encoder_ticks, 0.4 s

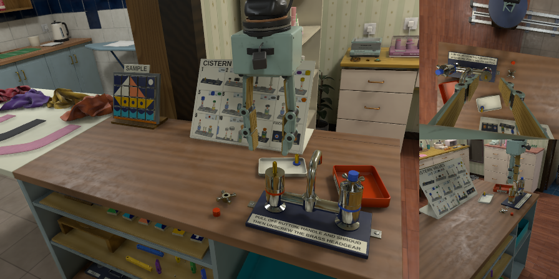R joints 10 35 109 0 35 -10, 744 -132 1061, 1 0 -100, 0 100 0, 64. Torso joints 220. Camera 141 -331 1399, 77 45 -46, 46 -88 -10
2167,2448,3288,2045,2449,1932,64,220

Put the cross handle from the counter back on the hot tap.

2098,2480,3318,2043,2391,2002,64,220
